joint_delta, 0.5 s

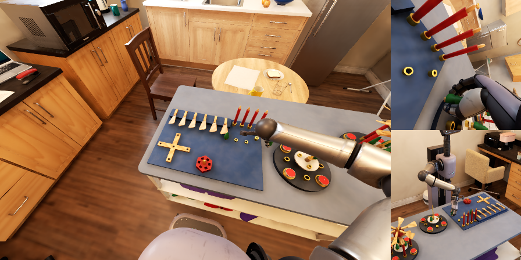R joints 104 50 59 109 -128 -82 83, 514 -233 71, -13 -32 -94, 92 -39 0, 18, tips 13 23 104, 20 53 105, 5 53 105, -8 36 47. Torso joints 744. Base. Camera 123 15 608, 58 13 -81, 23 -97 0

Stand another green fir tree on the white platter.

R571679455507481529395485t501511497i499495498m499495498r500500500 B500500500
